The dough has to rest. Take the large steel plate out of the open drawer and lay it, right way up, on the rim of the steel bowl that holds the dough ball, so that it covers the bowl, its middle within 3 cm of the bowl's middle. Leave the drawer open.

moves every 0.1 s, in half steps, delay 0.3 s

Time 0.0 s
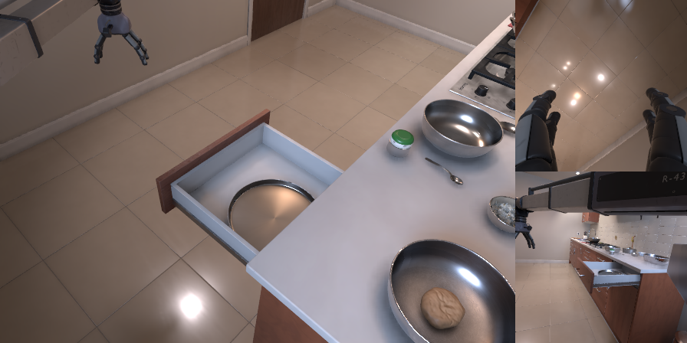C546 R404658524500600500400500494126t518426647i518574647m482574647r482426647e399596500

hold
R511500494t500506500i500494500m500494500r500506500
R528500479501502496500t500512500i500489500m500489500r500511500
R548500465501504493500t500511500i500489500m500489500r500511500
R563498451501504490500t500509499i500489499m500489499r500510499
R577498442499504489500t500506500i500489500m500489500r500511500
R578498438499504489500t500505500i500489500m500489500r500511500
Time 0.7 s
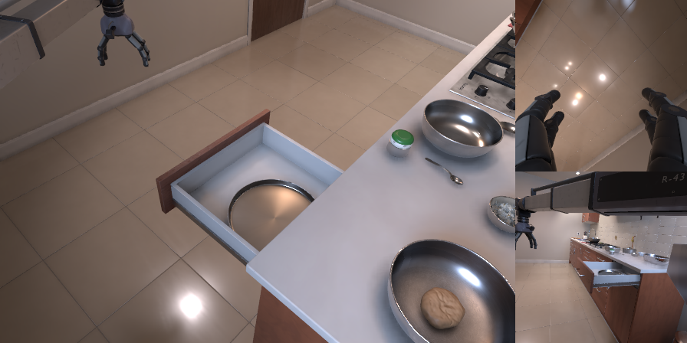C546 R409658521503600501400503496111t518437647i518564647m482564647r482437647e402596496

R580498435499504486500t500505500i500488500m500488500r500512500
R580496432499506486500t500507500i500489500m500489500r500511500
R576496431500506487500t500508500i500489500m500489500r500511500
R574496429500506487500t500508500i500488500m500488500r500512500
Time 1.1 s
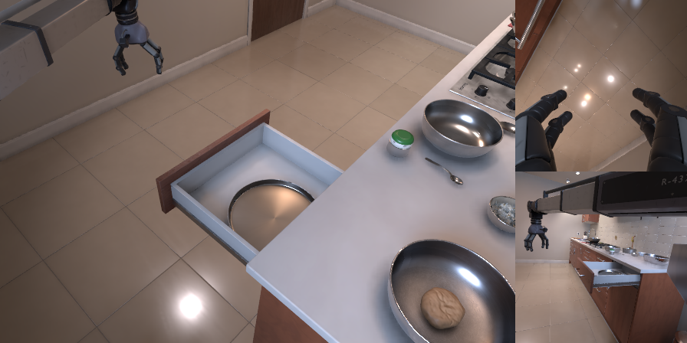C546 R427658507512599500401512499091t518444647i518550647m482550647r482449647e413596483

R573494428499504486500t500509500i500488500m500488500r500512500
R571494427499504486500t500509500i500488500m500488500r500512500
R568494424499506486500t500509500i500489500m500489500r500511500
R567492423499506486500t500510500i500495500m500495500r500505500
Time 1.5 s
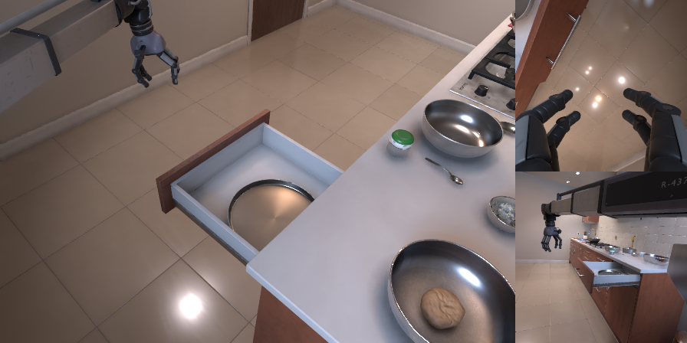C546 R444657492521598500402521503067t518454647i518537647m482537647r482463647e422596469

R566492420497506485500t500512500i500496500m500496500r500504500
R565490419497506485500t500505500
R561490420499506486500t500509498i500483495m500483495r500518495
R561490418499506486500t500503500i500499500m500499500r500501500
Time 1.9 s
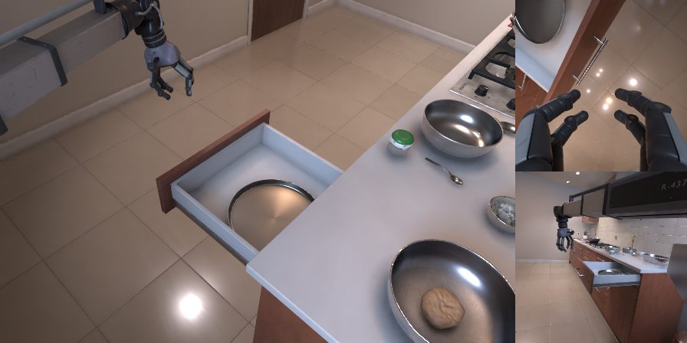C546 R459655475531595498405531507045t518467647i518528647m482528647r482472647e430596454

R558488415498506487500t500508498i500491497m500491497r500509497
R555488415497504485500t500501501i500508502m500508502r500492502
R552486413497506485500
R550486411497506485500i500507502m500507502
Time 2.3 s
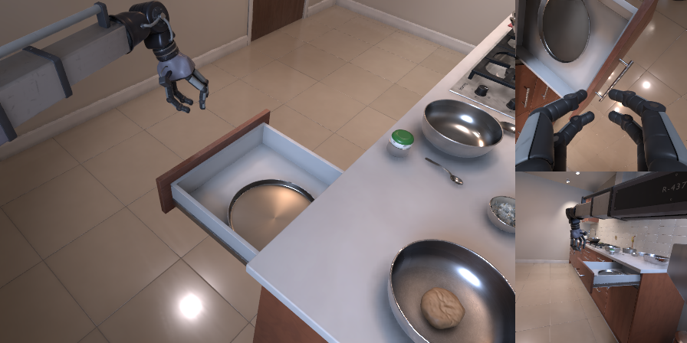C546 R473653457540592496409540510031t518474646i518520645m482520645r482480645e436596438

R550484408497506485500
R546486407497506485500
R538486416496506486500
R531486427496506489500
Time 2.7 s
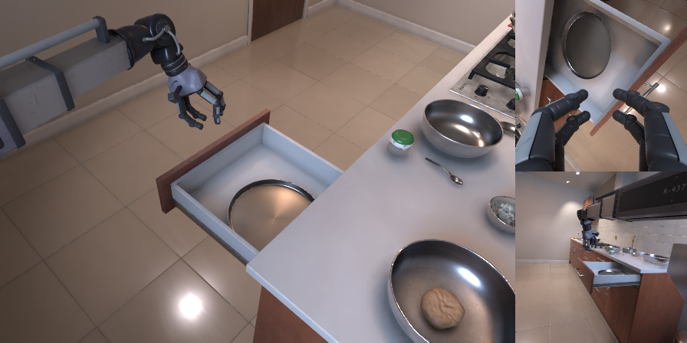C546 R485649438550587493415550513036t518474647i518526647m482526647r482474647e440596421

R524488442498504490500
R516492461498502493500
R508496478
R504498493
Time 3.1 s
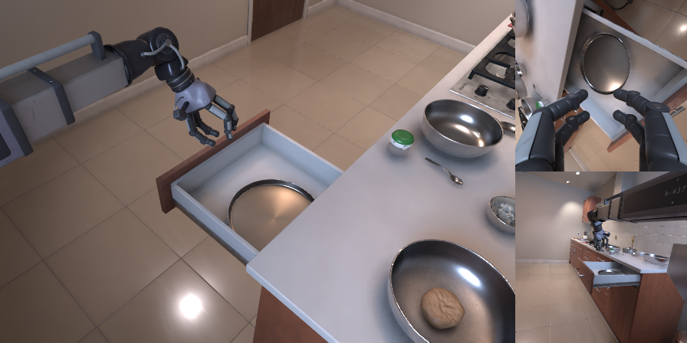C546 R492647422556582490420557516036t518474647i518526647m482526647r482474647e442596408

R501498498500500497500
hold
hold
R499504502
